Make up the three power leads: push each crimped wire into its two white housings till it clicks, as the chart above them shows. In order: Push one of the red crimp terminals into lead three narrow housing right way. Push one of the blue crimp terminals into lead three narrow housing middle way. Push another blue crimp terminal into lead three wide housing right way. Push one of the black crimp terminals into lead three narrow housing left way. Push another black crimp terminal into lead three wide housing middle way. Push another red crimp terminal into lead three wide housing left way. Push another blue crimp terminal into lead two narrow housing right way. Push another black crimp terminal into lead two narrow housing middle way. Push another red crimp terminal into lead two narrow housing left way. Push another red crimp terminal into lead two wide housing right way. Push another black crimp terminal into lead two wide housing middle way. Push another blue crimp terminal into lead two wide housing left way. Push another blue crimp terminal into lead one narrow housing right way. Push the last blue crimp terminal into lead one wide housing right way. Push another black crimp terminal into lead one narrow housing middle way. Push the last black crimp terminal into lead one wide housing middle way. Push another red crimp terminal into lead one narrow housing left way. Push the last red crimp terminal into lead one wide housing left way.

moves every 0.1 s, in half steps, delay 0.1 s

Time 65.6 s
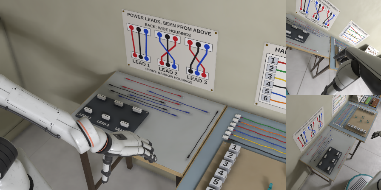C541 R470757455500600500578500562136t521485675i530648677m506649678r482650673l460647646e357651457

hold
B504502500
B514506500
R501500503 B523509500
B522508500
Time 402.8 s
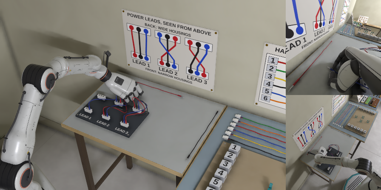C541 R470818622518592534588500453003t525549655i525585657m509561605r486557594l470555585e393713526

Rt499503500i500495500
Rt499503500i500495500
Rt499503500i500495500
Rt500504500i501495499
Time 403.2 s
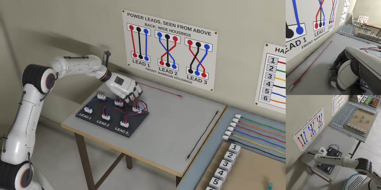C541 R470818622518592534588500453000t524553654i526578657m509561605r486557594l470556584e393713526

Rt500504500i501495499
Rt500499500i500499499
Rt500503498i500496498m500500499r500500498l500500499
Rt501505498i501494497m500500496r500500496l500500496
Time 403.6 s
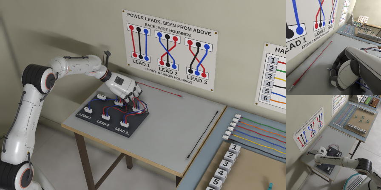C541 R470818622518592534588500453000t524555655i527576657m509561605r486557594l470556584e393713526

Rt501506498m500500495r500500496l501500496
Rt501506497i501493496m500500495r500500496l501501496
Rt501507497m500500495r500500496l501501496
Rt501508496i501492495m500500496r500501496
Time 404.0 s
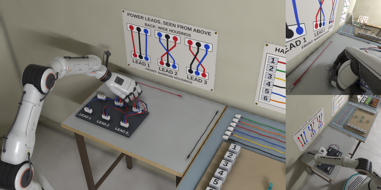C541 R470818622518592534588500453000t524555655i527575657m509562600r486557590l470556580e393713526

Rm500500496r500501496l501501497
Ri502491495m500500496r500501496l500501497
R499490497t501509496i502490495m500500496r500501496l500501497
R498478496t501510495i502490494m500500496r500501496l500501497
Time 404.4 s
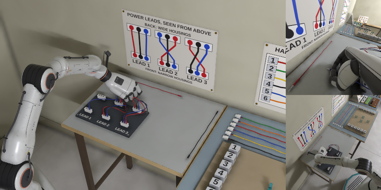C541 R470818622518592534588500453000t524555655i526575657m509562595r486558585l470558576e393713526

R495460497m500501497r500501497
R492446493t501508497i501492496m500501497r499502498l500501498
R487428490496498500500t501506497i501493496m500502498r499502498
R482416487487494499500t501507497
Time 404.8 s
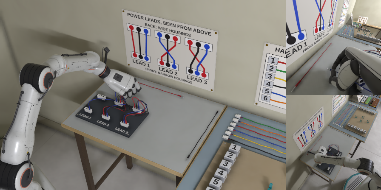C541 R469810622519592535588500453000t524555655i526575657m509563590r486559581l469559573e391709523

R476404486476488497500t502509496i502491495r500502499
R473402484464480495500t502510495
R470406484456474492500t502511495i502490494
R469418486455474494500
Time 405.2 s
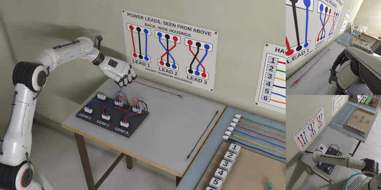C541 R464791618519596520592490463000t524555655i527575657m509564589r486561579l469559572e387704518

R470426487452474495500
R467430489452474495500
R461438491453474493500
R456444492453474493500
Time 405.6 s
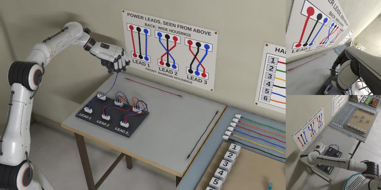C541 R457774614522597490597477488000t524556655i526575657m509564589r486561579l469559572e383704520

R452450495453474493500
R448456497453474493500
R440462499453474493500
R434472500453474493500
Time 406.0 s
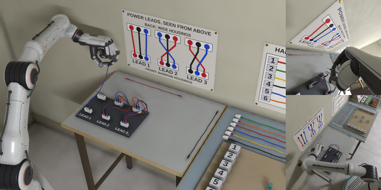C541 R447762612532587463595472517000t524556655i526575657m509564589r486561579l469559572e378706523

R433494502452474495500
R437524504450474494500
R456554504453474493500
R476580502453474493500
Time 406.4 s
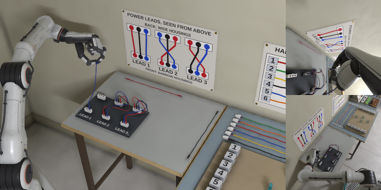C541 R434759612546569443587478544000t524556655i526575657m509564589r486561579l469559572e371708526

R496594500455474494500
R504606500456474495500t501508496i502491495
R508604498467480497500t501507496i502492495
R510592495482488499500t501508496i502491495
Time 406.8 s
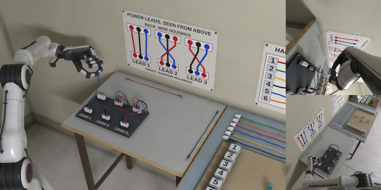C541 R432778612561544434575494566000t524556655i526575657m509564589r486561579l469559572e369715532

R511574490494494499500t501509495i502490494
R512560488
R508538491502500501500
hold
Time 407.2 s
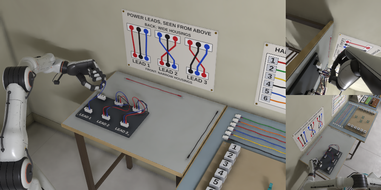C541 R435795611566536434571500570000t525556655i528574657m509564589r486561579l469559572e369720536

R499500497t500508495i500492495
Rt500505497i500494497
Rt500504498i500495498
hold
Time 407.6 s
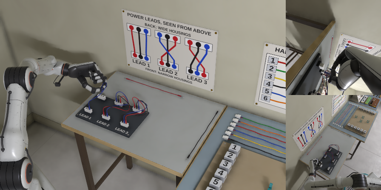C541 R435797610565537434571499570000t524556655i526574657m509564589r486561579l469559572e369721537

hold
hold
R500500496497500498500
R500504493491498492500
R501508491489498491500
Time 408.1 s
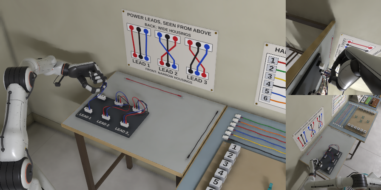C541 R435797610565536433571500570000t524556655i526574657m509564589r486561579l469559572e369721537

R501508491i501495497
R502504492
R501504494i501496497
R499504497
